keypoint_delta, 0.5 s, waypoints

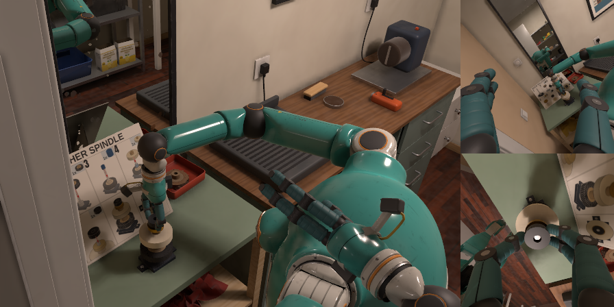R -144 930 957, 0 100 -1, -42 0 91, 32, tips 0 -26 145, 12 22 146, -12 25 147. L 133 469 540, -53 1 85, 68 61 41, 126, tips 0 75 145, 12 -74 147, -12 -74 147. Base. Camera 1085, 4 59 81, 100 -6 0

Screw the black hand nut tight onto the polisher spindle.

R508470502514501455475501542t500474501i500530501m500526500 L501500500 B500500500
